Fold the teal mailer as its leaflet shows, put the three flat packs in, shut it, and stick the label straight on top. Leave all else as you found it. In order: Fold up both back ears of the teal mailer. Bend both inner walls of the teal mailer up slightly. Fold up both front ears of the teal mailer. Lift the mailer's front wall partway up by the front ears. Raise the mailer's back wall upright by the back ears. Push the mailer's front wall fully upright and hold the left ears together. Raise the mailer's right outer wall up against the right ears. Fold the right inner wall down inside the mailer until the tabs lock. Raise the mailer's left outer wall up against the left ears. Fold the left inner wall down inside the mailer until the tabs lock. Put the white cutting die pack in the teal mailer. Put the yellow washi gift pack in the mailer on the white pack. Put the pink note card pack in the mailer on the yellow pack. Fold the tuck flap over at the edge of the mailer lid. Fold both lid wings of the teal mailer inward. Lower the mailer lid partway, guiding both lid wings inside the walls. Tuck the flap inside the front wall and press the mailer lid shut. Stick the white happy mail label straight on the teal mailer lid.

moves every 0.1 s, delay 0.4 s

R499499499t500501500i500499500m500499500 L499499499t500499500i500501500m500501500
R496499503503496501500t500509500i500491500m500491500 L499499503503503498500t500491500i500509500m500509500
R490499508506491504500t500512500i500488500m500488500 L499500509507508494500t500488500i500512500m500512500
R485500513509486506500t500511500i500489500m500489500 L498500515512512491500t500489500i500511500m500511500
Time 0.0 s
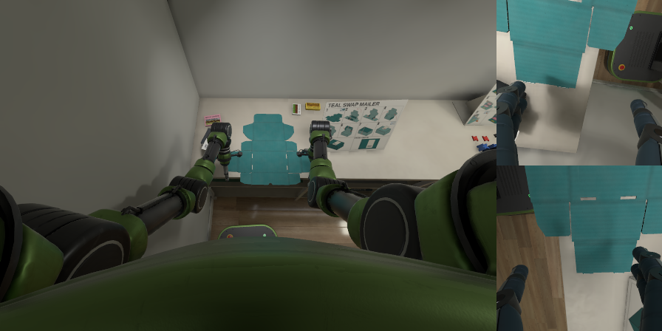C567 R579729353500600500495500600126t500425646i512574647m488574647e561644290 L472729351500600500505500400126t500575645i512426647m488426647e453641290

R481500515511484507500t500510499i500490499m500490499 L497500518514514489500t500489500i500511500m500511500
R480499516512482508500t500511500i500489500m500489500 L496499518515515489500t500489500i500511500m500511500
R480499516512482507500t500511500i500489500m500489500 L496498518515516490500t500489500i500511500m500511500
R480498516512481507500t500512500i500488500m500488500 L496497518515516491500t500489500i500511500m500511500
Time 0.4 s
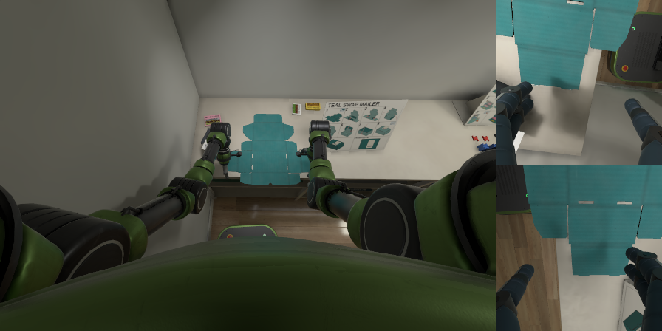C567 R576729355497600505487495599109t500436646i512562647m488562647e561644289 L472729354505600506499506400109t500564646i512437647m488437647e452642288

R480497515512481506500t500511500i500489500m500489500 L495497516515517492500t500489500i500511500m500511500
R480496514512481506500t500511500i500489500m500489500 L494495516515517493500t500489500i500511500m500511500
R480495513511480506500t500511500i500488500m500488500 L494494514515518494500t500489500i500511500m500511500
R479494512511480505500t500512500i500488500m500488500 L493493513514518495500t500489500i500512500m500512500
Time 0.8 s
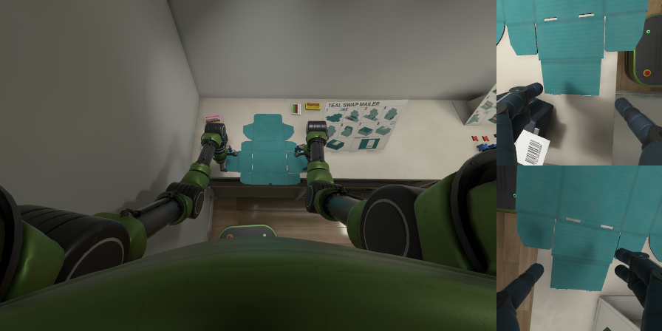C567 R571729361488598515471482594087t500447646i512551647m488551647e560645287 L472729359517597518486521403087t500553646i512448647m488448647e451643286

R479494511511480505500t500512500i500488500m500488500 L492492512514519496500t500488500i500512500m500512500
R480494510511480504500t500512500i500488500m500488500 L492492511514519497500t500488500i500512500m500512500
R481493509511480504500t500513500i500488500m500488500 L491492509514519497500t500487500i500513500m500513500
R481492509511480503500t500503499i500498499m500498499 L491491508514519498500i500509500m500509500
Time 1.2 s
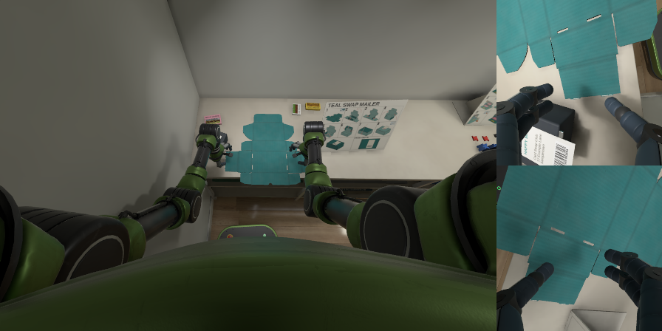C567 R563728366476594524451467581057t500462646i512536647m488536647e558646284 L470727366531590530468539414058t500538646i512463647m488463647e448645282

R481491508511480502500t500509497i500493498m500493498 L490491507514519500500t500491497i500507498m500507498
R481492507511480502500t500505500i500495500m500495500 L489491505514520501500t500496500i500504500m500504500
R481491506511480501500t500504501i500496501m500496501 L488491504513520502500t500492497i500506498m500506498
R481491506511480501500t500501501i500497501m500497501 L488490504513520503500t500485494i500512496m500512496
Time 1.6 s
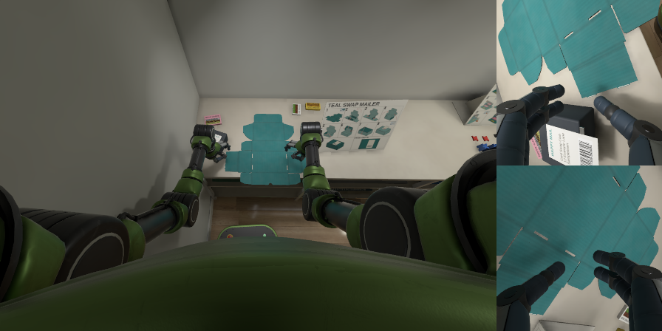C567 R557726370466590528436456563031t500476646i512524647m488524647e557647281 L468724370541584535453553430030t500524646i512477647m488477647e446646278

R482490506511480500500t500508497i500494498m500494498 L487491502512520504500t500497499i500503499m500503499
R483491505511480500500t500517493i500487495m500487495 L486491501512520505500t500493498i500506499m500506499
R483490504511480499500t500499500i500499500m500499500 L485491501512520505500t500509504i500495503m500495503
R483490503511480499500t500494503i500503502m500503502 L484491500512520506500
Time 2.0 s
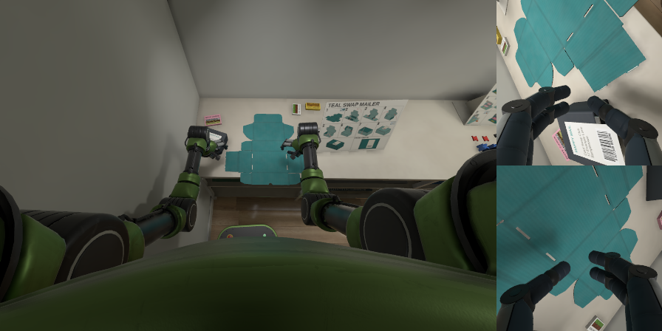C567 R551723373458586530425448542023t500480646i512520647m488520647e556648279 L464721372548579537438561450013t500514643i512484645m488484645e445647275

R484489503510480499500 L483491499511520507500
R485490502510480498500 L483491498511519508500
R485489502510480497500 L482491497510519509500
R485490501511481497500i500501500m500501500 L482492496510519510500
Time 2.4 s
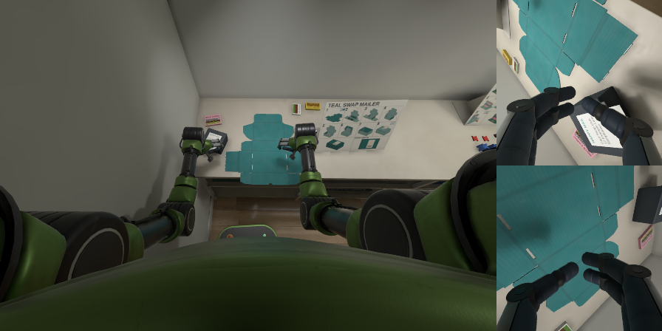C567 R546720374452583530419446521008t500488643i512513645m488513645e555649276 L460719372552577536428563471011t500514643i512486645m488486645e444648272

R486489502511481497500 L481492496510519511500
R489492501509485497500 L484493497508515509500
R493494500
hold
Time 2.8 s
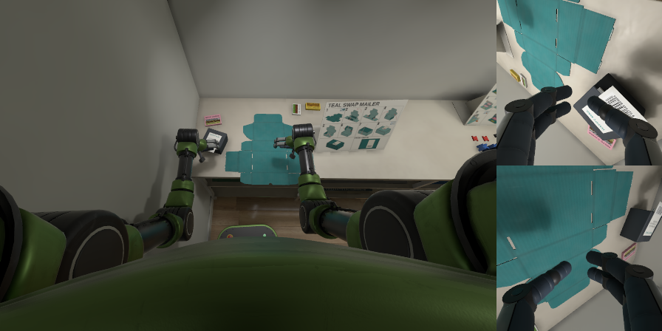C567 R540717375447581527415447493019t500481646i512517647m488517647e554649273 L454716372553578533418557498019t500519645i512483647m488483647e443649268

R499499499501498500500 L498499499501502501500
hold
hold
hold
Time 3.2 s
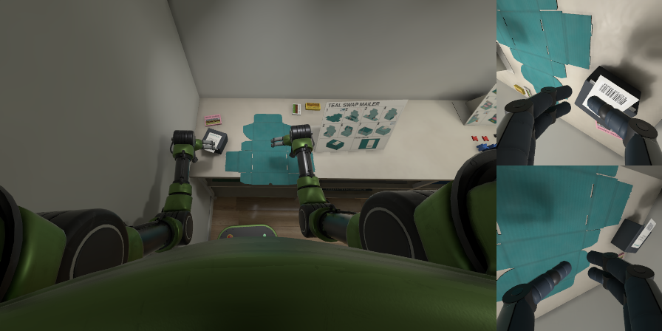C566 R537715376446580526416451478020t500481646i512518647m488518647e554650271 L450715371551580532414550513019t500519645i512483647m488483647e443650266

B501499500
R500499499 B505491497
B512478493
B519465489
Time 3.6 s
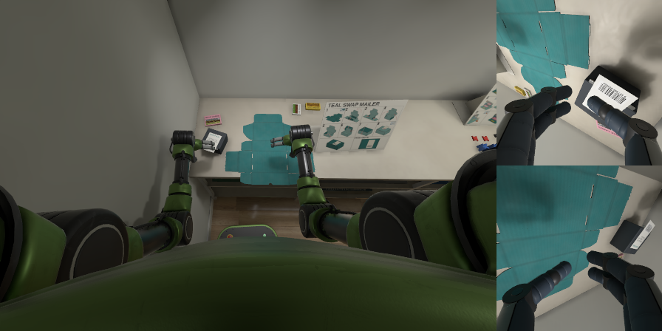C567 R537715376446580526416450477020t500481646i512518647m488518647e554650271 L450715371551580532414550514019t500519645i512483647m488483647e443650265

L507500503 B524456486
B526452485
B525454486
B521463489
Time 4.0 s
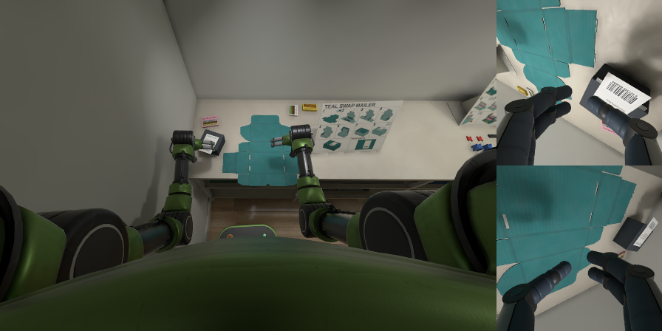C566 R539714377446580527416451477020t500481646i512518647m488518647e558650274 L452715373552579532415550514019t500519645i512483647m488483647e447650268

B513476492
B505490496
hold
hold
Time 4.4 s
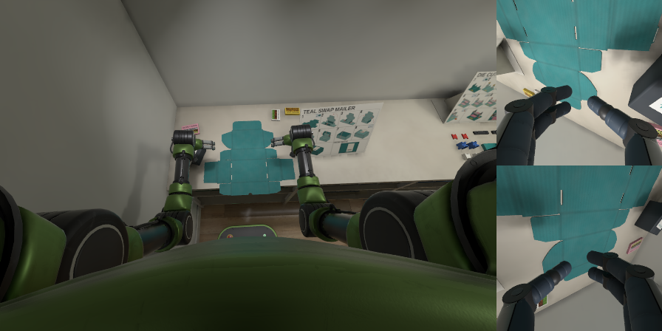C567 R535716375445579526417450477020t500481646i512518647m488518647e551650269 L448715370551580531414549514019t500519645i512483647m488483647e440650263

hold
hold
hold
hold
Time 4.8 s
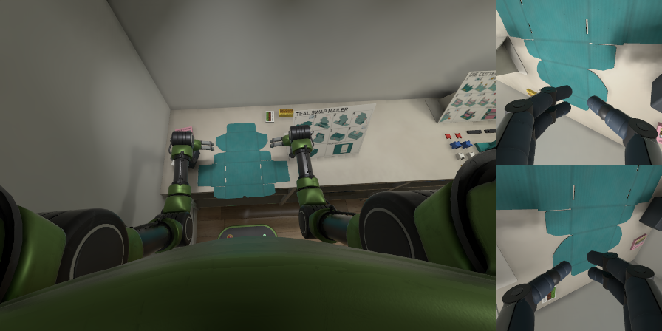C566 R537714376446580526416451477020t500481646i512518647m488518647e555650271 L450715371551580532414550514019t500519645i512483647m488483647e443650266

hold
hold
hold
hold
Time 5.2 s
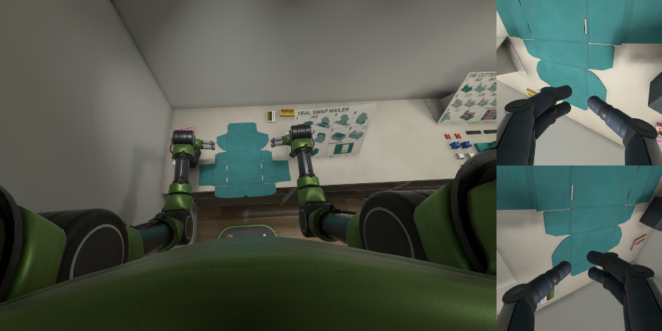C567 R537715376445580526416450477020t500481646i512518647m488518647e554650271 L450715371551580532414549514019t500519645i512483647m488483647e442650265

hold
hold
hold
R501502499 L501502499
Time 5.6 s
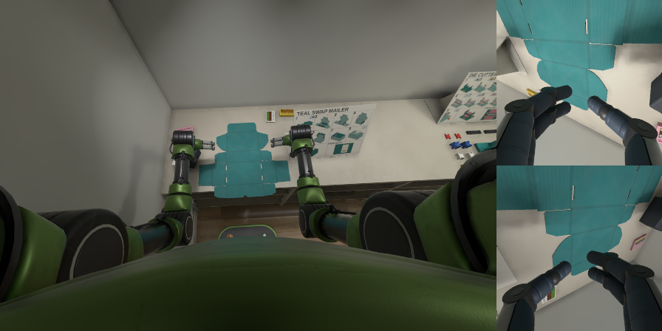C566 R537715376446580526416450477020t500481646i512518647m488518647e555650272 L450715371551580532414550514019t500519645i512483647m488483647e443650266

R500508498e500509501 L500508498e500509501
R500517498e500518501 L500517498e500518501
R499525498e500525501 L499525499e500525501
R500528499e500527502 L500528499e500527502
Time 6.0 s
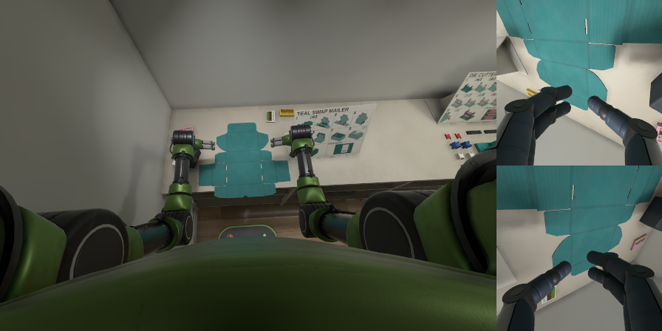C567 R537715376446580526416450477020t500481646i512518647m488518647e554650271 L450715371551580532414550514019t500519645i512483647m488483647e443650265

R500526500e500527501 L500526500e500527501
R500519500e500522501 L500518499e500522501
L500509499
hold
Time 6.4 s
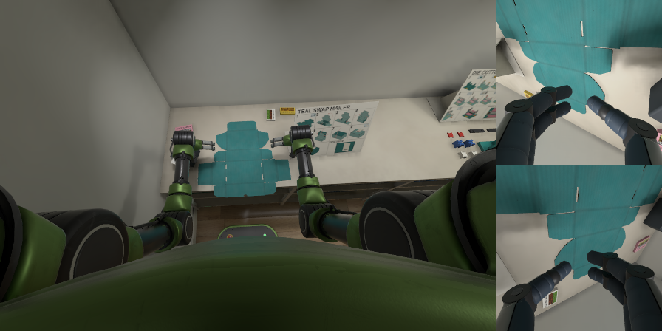C566 R537715376446580526416450477020t500481646i512518647m488518647e554650272 L450715371551580532414550514019t500519645i512483647m488483647e443650266

hold
hold
hold
hold
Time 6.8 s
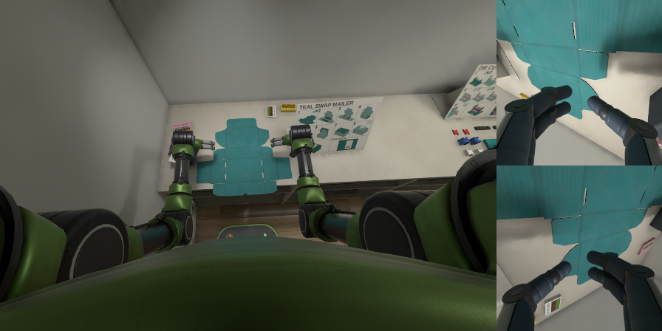C567 R537715376446580526416450477020t500481646i512518647m488518647e554650271 L450714371551580532414550514019t500519645i512483647m488483647e443650265

R499513499500500499500 L501514500500500501500
R498528499500501498500 L501529500500499502500
R497544499500501497500 L502545499500498503500
R497551499500502496500 L502551500500498503500
R497546498 L502546499500498503500
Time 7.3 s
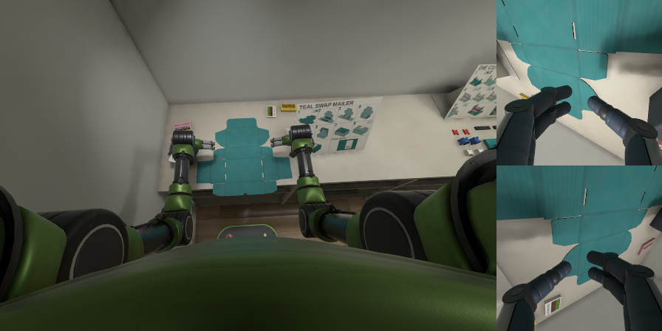C567 R537715376446580526416450477020t500481646i512518647m488518647e554650272 L450715371551580532414550514019t500519645i512483647m488483647e443650266

R498536498501501497500 L502536499500499503500
R498524499 L501524499500499503500
R498517498501501498500 L501517498
L501509499500499502500
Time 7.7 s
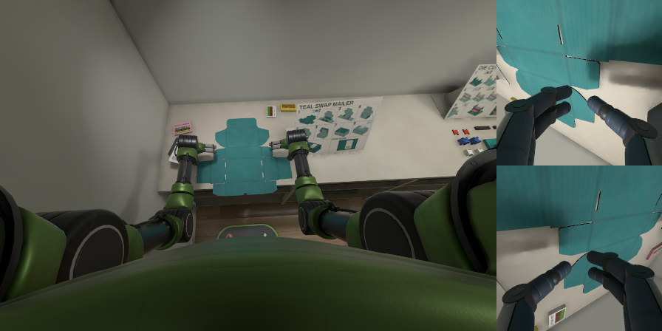C567 R536728376449582526414453478020t500481646i512518647m488518647e553649275 L450729372549581532413547512019t500519645i512483647m488483647e443649270

R499506498 Lt500502501
R499505498499500499500t500496501
Rt500495502 Lt500504502
Rt500494502 Lt500506503
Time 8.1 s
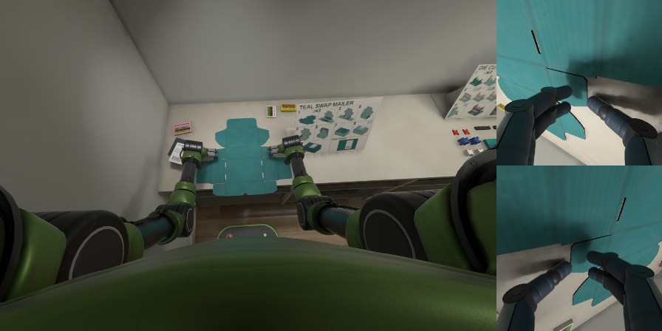C567 R536736376450582528413455478018t500483645i512518647m488518647e553649277 L451736372546582533411545512018t500518644i512483647m488483647e443648272

Rt500492503
R497503498499499503500t500491503 L504503498499501497500t500508503
R495500498499498506500 L507501498500502494500t500509503
R492499498499498507500t500490503 L509500498500503492500t500509503
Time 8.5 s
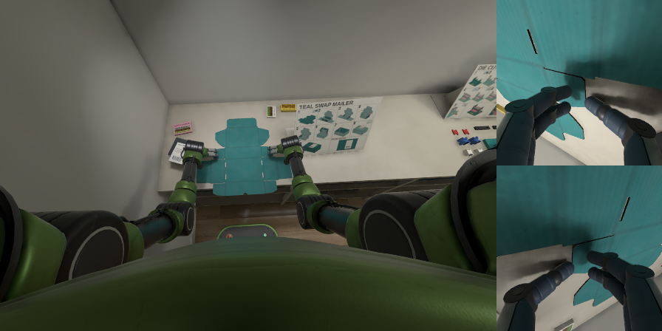C566 R536737377452583528413457479016t500485644i512518647m488518647e553648279 L450737373545583533411543511015t500515644i512483647m488483647e444648273

R490499498499498506500 L511500498t500509503
R490498498t500492503 L510499498t500508503
R493497498t500493502 L508497498
R495494498t500494502 L506494498
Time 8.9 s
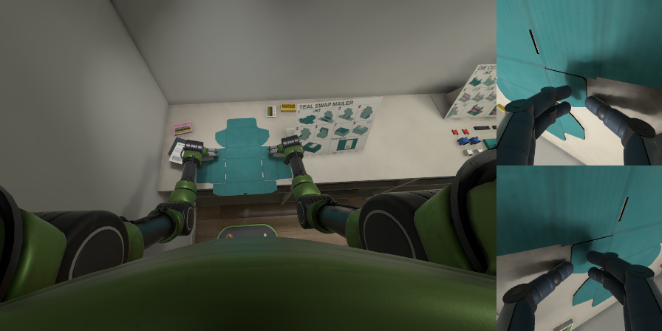C566 R535736377449582527414454478018t500483645i512518647m488518647e553648279 L451736373547582533412546512017t500517645i512483647m488483647e443648273

R496492498t500497501 L504493499
R496489499 L504490499t500501501
R496486499t500502500 L504486499t500499500
R495484498500499504500t500505499 L505483499500501496500t500496499
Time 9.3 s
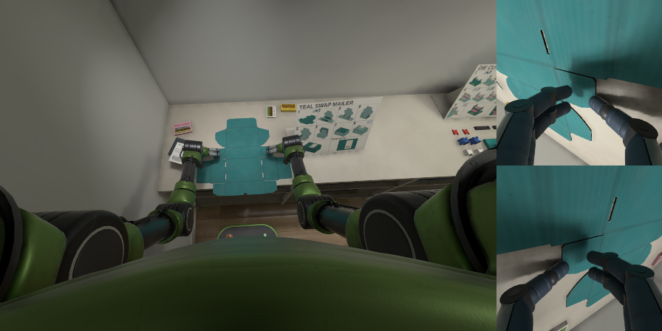C566 R533735377446580526416451477024t500477646i512518647m488518647e553649278 L454735372551580533414549513023t500523647i512483647m488483647e443648272

R494483498500498507500t500507499 L507483498500502493500t500494498
R491484497499496512500t500509498 L509483499501504488500t500491498
R488485498499494516500t500511497 L512485499501506484500t500488497
R483487498499492520500t500514497 L516487500501507480500t500485496
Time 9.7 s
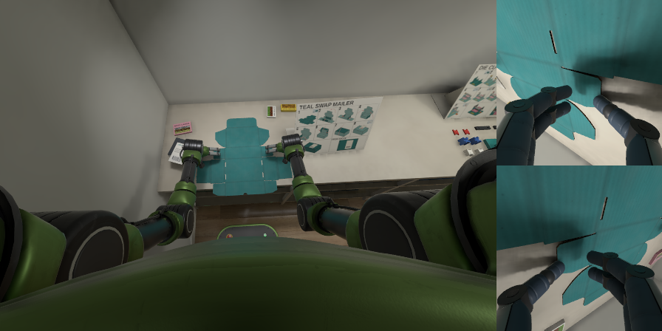C567 R532732376446580526416450477029t500472648i512518647m488518647e553649276 L455732372551580532414550513027t500527648i512483647m488483647e444649270

R477489498498492522500t500518496 L523490501501508478500t500482495
R474495498t500510497i500498499m500498499 L526494501501507480500t500479495
R479504499499498506500t500505498i500495499m500495499 L520501501500506486500t500485497
R489503501500502494500t500500499i500493499m500493499 L509499501
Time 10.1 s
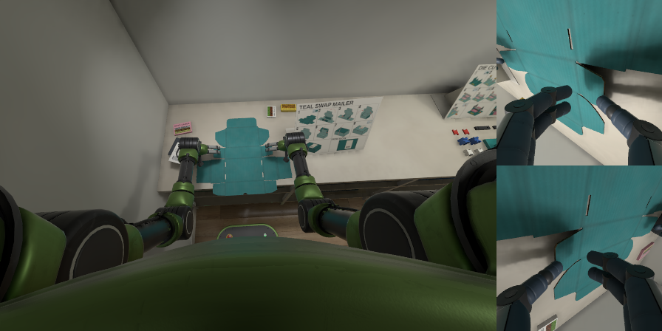C566 R530726376436573523423442474032t500469648i512518647m488518647e554649276 L456726372561573530421558517032t500532648i512483647m488483647e442649270

R495502500501505487500 L502497499t500498500
R497502497501506483500t500502500 Lt500501501
R497503498502507482500 Lt500503501
R497504500502507482500t500502500i500499499m500499499 Lt500504502
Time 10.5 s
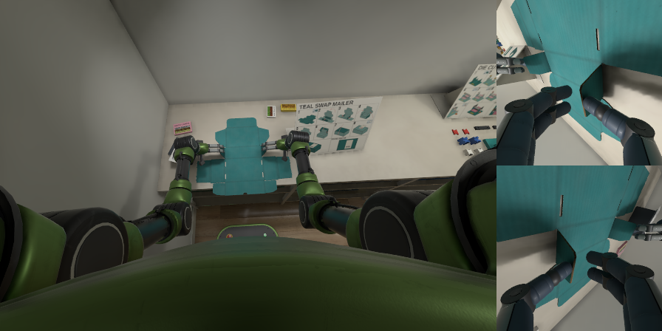C567 R523724375426564519433431471017t500481644i512515646m488515646e554648277 L463724372575561526434572522011t500511643i512483647m488483647e441648272

R497506501501507482500t500503500i500498500m500498500 Lt500505501
R498505502501505485500i500497499m500497499 Lt500505501
R499503501501503490500t500504499i500497499m500497499 Lt500505501
Rt500505499i500496499m500496499
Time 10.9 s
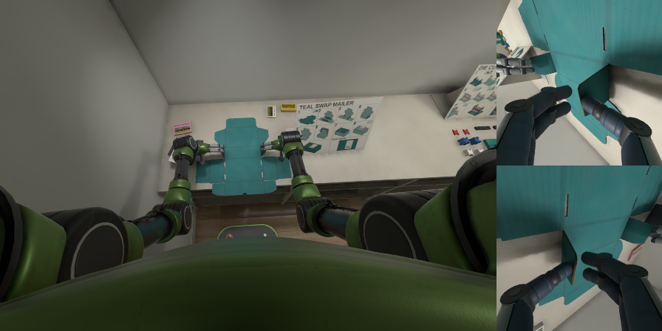C566 R523725376440576524420445476011t500483644i512511646m488511646e552649275 L463723372576559526436573523013t500513644i512483647m488483647e441648273

R500502499t500505498i500496499m500496499 Lt500503501
R500503498t500505498i500496499m500496499 L507500499500499502500
Rt500505498i500496499m500496499 L518501500500497507500
Rt500505498i500495498 L529503501500495512500
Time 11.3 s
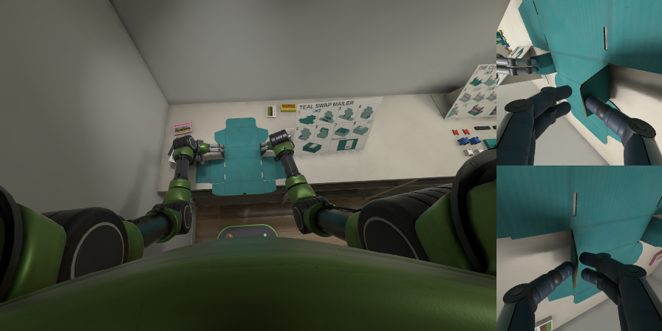C567 R522727376454584528411458480005t500486644i512508645m488508645e550649275 L463723372576559525436573523018t500518645i512483647m488483647e442648272

Rt500506498i500494498m500496499 L537505501499494516500
R500500499500500502500t500507498i500493498 L538509502500494517500
R499498498500499504500i500493497m500495498 L536514502499494517500t500499500
R499497498499497507500t500504499i500496499m500498499 L528514502500495513500
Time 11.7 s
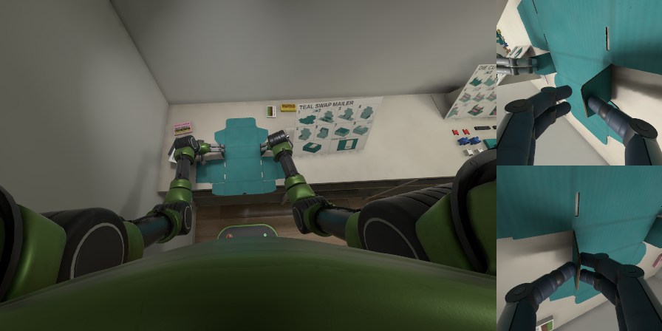C567 R522728376455584528411459480000t500489642i512506644m488505644e550649276 L466724372573562527432570522020t500520646i512483647m488483647e443648271

R498495498499497509500t500500499i500500499m500500499 L517510501500497508500
R498494498500496509500t500499500i500501500m500501500 Lt500499499
R498493498500497509500t500498500i500502500m500502500 Lt500499499
R497494497500496509500t500500499i500500499m500501500
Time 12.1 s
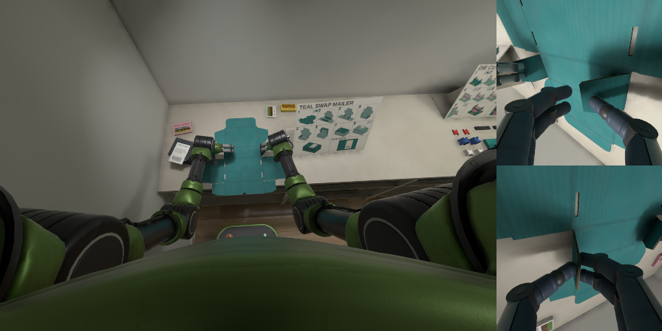C567 R522728376453583528412457480000t500489643i512506645m488504644e550649275 L477728373559575530419557516021t500521646i512483647m488483647e448648272

R497494498500496510500t500499500i500502500m500502500 Lt500499500
R494495498499496512500t500498500i500503500m500503500
R489495498499495515500t500497500
R482497498
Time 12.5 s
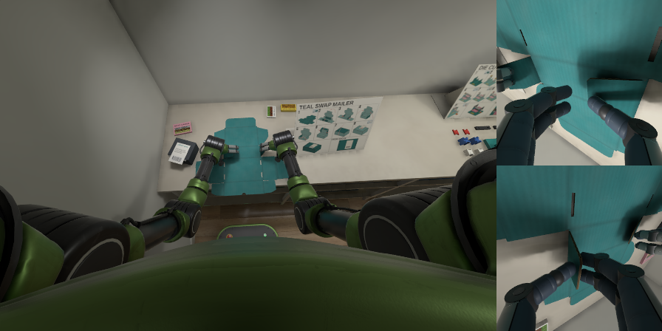C567 R521726375443578525418448477003t500487643i512508645m488506644e551649275 L480730373554578532416553515019t500519645i512483647m488483647e449648273

R473501498501500501500 L500499499
R467507497501503491500 Lt500501501
R466513496501505486500t500501499
R471516497501505487500 L501502499
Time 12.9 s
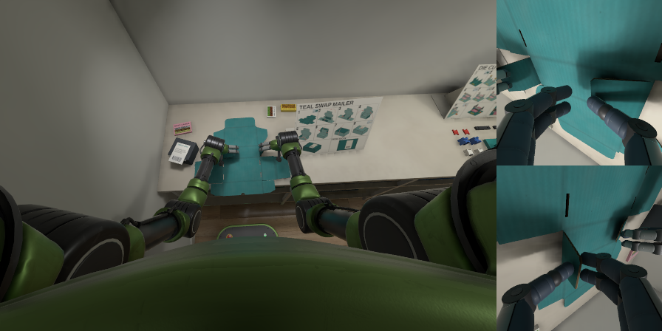C567 R519725375432570522427437473009t500483643i512510645m488508644e552649276 L480730373554578531416553515018t500518645i512483647m488483647e449648273

R479517498501503490500t500501500 L504507499500499501500t500501500
R485518498500502494500m500496499 L507512500500499502500
R488519498500501496500t500495504i500498499m500502501 L508514500500499503500t500501500
R495512498t500493504m500502501 L505508500500499503500t500501500
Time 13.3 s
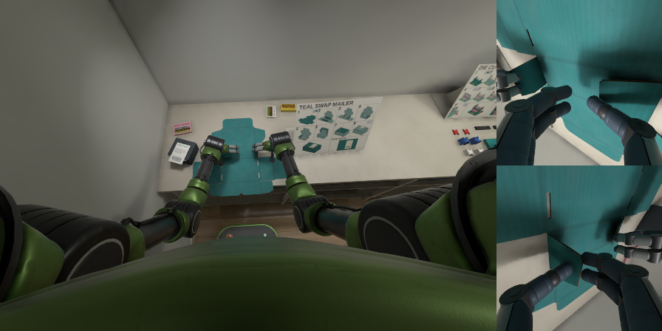C567 R509727375438575524422443475011t500483642i512511645m488511645e548648277 L480729373554578532416553515019t500518646i512483647m488483647e449648273

R503497499t500497502i500497498m500503500 L498495499
R512483500t500499502i500503500m500505501 L489482498
R519475499 L481475497
R526473500m500504501 L474473497
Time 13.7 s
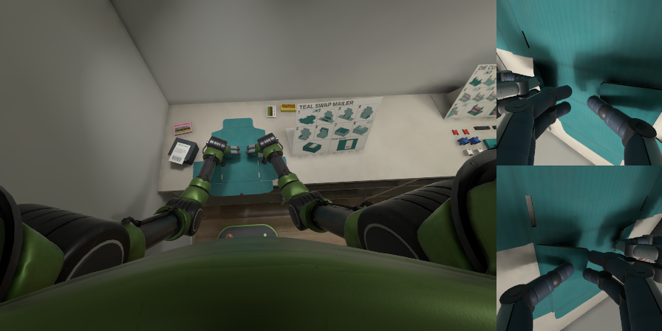C566 R504732375445579526417450477013t500484642i512518647m488511645e546648279 L482733374553579532415551514019t500519646i512483647m488483647e450647275

R532476500 L466477496t500504501
R538479502 L459480495
R545482501 L452484493499500500500t500508502
R550487493498500500500 L447490484498500500500t500511503
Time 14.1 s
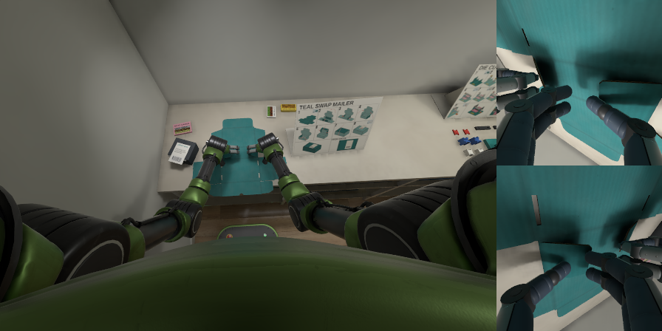C567 R508728374445580526416450477019t500481646i512517646m488517647e548649276 L479728373551579532414550514016t500516645i512483647m488483647e448648271

R553494481496500499500 L446498471496500500500t500512503
R554500469494500499500 L448504458494500500500t500511503
R555504462494500499500 L450505453493500500500t500502501
R555506459493500500500 L450506450493500500500t500497500
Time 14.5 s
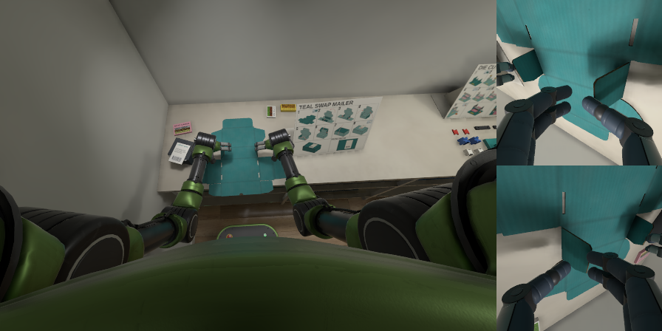C566 R518722375445579526417450477020t500481646i512518646m488518647e550649274 L468721373551579533414550514013t500513643i512483647m488483647e446649269

R555507459493500500500 L450506450493500500500
R551511464494500500500 L453511455493500500500t500497499
R545518471495500499500 L459518465494500500500t500498499
R536526480496500499500 L466526479
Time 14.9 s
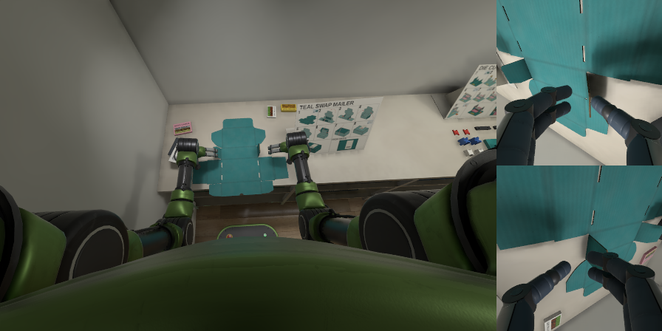C567 R538721366446581521416449480020t500481646i512518646m488518647e555651264 L450722360552581527415551511024t500523646i512483647m488483647e443651257

R527532490 L474532491498500500500
R518529496 L482529498
R510519498 L490519500
hold
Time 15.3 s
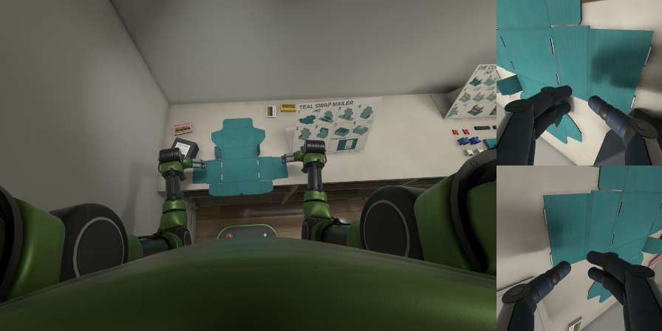C566 R554726355445582516416448483020t500481646i512518646m488518647e555651260 L435726347552583522415552507020t500519645i512483647m488483647e443651253

hold
hold
hold
hold
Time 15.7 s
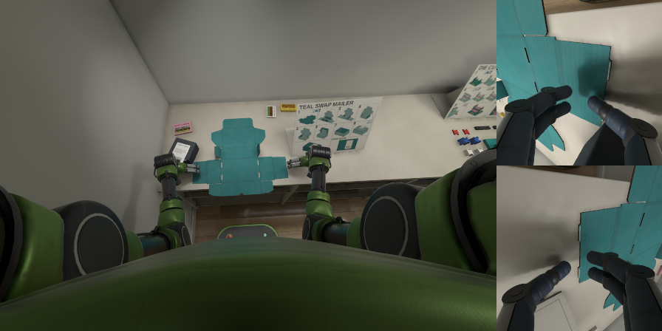C567 R560734353446583514416448484020t500481646i512518646m488518647e556651262 L429734346552583521415552506019t500519645i512483647m488483647e442651256

hold
R489499499 L501499500
R478499499 L503499499
R469500498 L504500498500499500500
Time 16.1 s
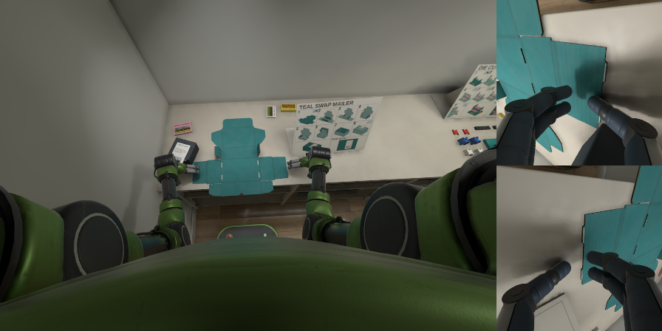C566 R560734353446583514416448484020t500481646i512518646m488518647e556651263 L429735346552583521415552506019t500519645i512483647m488483647e442651256

R467500498 L504501498
R474503498 L504504498
R483506498 L504506499
R495507499 L507506499
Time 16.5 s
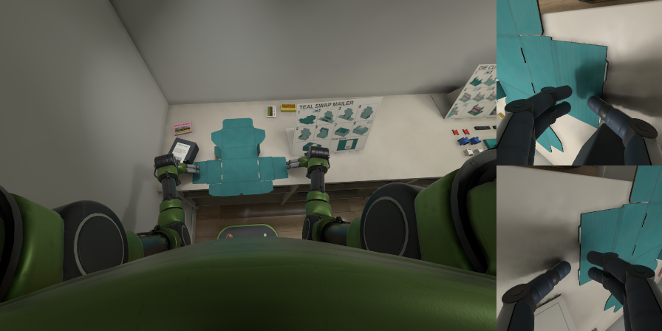C567 R556734353446583514416448484020t500481646i512518646m488518647e556651261 L429735346552583521415552506019t500519645i512483647m488483647e442651256

R504506499 L511505500t500502501
R510504499 L514504500
R513503498t500495501 L515503500t500505503
R514502498t500492502 L515503500t500506503
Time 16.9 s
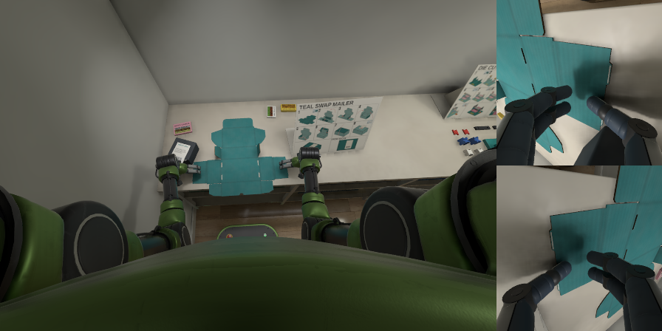C566 R549735353447583515416449484018t500483645i512518646m488518647e555651261 L430735346552583521415552506017t500517644i512483647m488483647e442651256

R514502498t500491502 L515502500t500508503
R510502499t500490503 Lt500509503
Rt500489503 L507503499t500510503
R503502499t500488503 Lt500510503
